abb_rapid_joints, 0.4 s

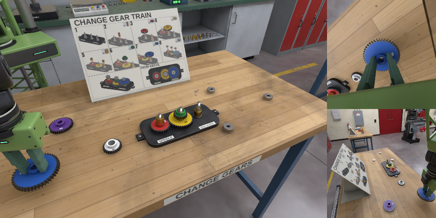R joints 7 45 108 0 27 32, 824 -91 918, 0 0 -100, -62 -78 0, 27. Torso joints 707. Base. Camera 1207 -70 1279, -57 55 -61, 71 71 -2
MoveAbsJ [6.8,44.5,108.2,0.1,27.1,31.7], vmax, fine, tool0;
g_MoveTo 27.4;
Set_torso [707.4];
Set_base [0.0,0.0,0.0];

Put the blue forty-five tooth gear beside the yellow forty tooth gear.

MoveAbsJ [6.8,41.8,107.6,0.1,30.5,31.7], vmax, fine, tool0;
g_MoveTo 0.2;
Set_base [0.1,0.2,0.0];
